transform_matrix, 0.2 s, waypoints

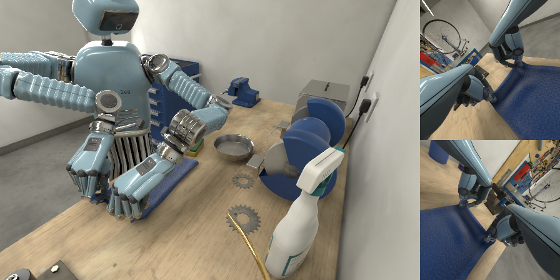R 550 11 38, 0 0 -100, 96 -27 0, 0, tips 18 77 127, 18 95 127, 7 70 80, -9 62 62, -21 61 54. L 623 96 39, 1 0 -100, -47 89 0, 0, tips 17 -77 126, 19 -95 126, 7 -71 79, -9 -61 64, -21 -61 55. Camera 981 200 447, -83 19 -52, 21 98 3
right matrix: 0.273 0.962 -0.003 0.550 0.962 -0.273 0.002 0.011 0.001 -0.004 -1.000 0.038; gripper: 0.000; thumb: 0.018 0.077 0.127; index: 0.018 0.095 0.127; middle: 0.007 0.070 0.080; ring: -0.009 0.062 0.062; little: -0.021 0.061 0.054
left matrix: -0.885 -0.465 0.006 0.623 -0.465 0.885 0.001 0.096 -0.005 -0.002 -1.000 0.039; gripper: 0.000; thumb: 0.017 -0.077 0.126; index: 0.019 -0.095 0.126; middle: 0.007 -0.071 0.079; ring: -0.009 -0.061 0.064; little: -0.021 -0.061 0.055

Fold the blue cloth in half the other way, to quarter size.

right matrix: 0.272 0.962 -0.004 0.547 0.962 -0.272 0.001 0.014 0.000 -0.004 -1.000 0.044; thumb: 0.019 0.098 0.117; index: 0.023 0.070 0.117; middle: 0.008 0.069 0.076; ring: -0.010 0.062 0.059; little: -0.021 0.062 0.051
left matrix: -0.885 -0.466 0.003 0.620 -0.466 0.885 0.000 0.098 -0.003 -0.002 -1.000 0.043; thumb: 0.018 -0.097 0.117; index: 0.022 -0.072 0.117; middle: 0.008 -0.070 0.075; ring: -0.009 -0.061 0.060; little: -0.021 -0.061 0.052
